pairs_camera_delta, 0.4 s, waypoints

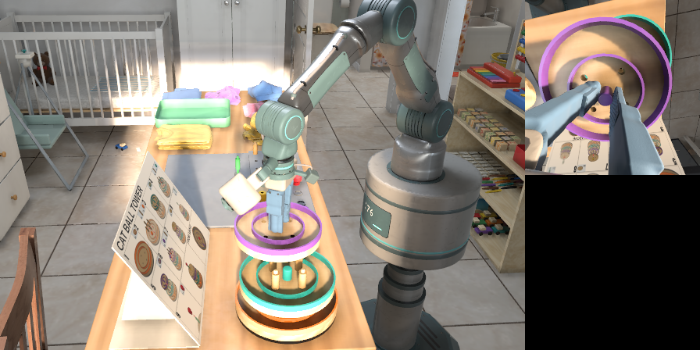R 32 112 1113, -1 88 48, -38 44 -81, 21. Base. Camera 823, 1 -88 -47

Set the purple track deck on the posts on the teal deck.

position x=+20 y=+45 z=-31 rotation rx=-0.6 ry=-0.1 rz=+0.1 grip=-10 | base forward=+0 left=+0 turn_left=+0.0
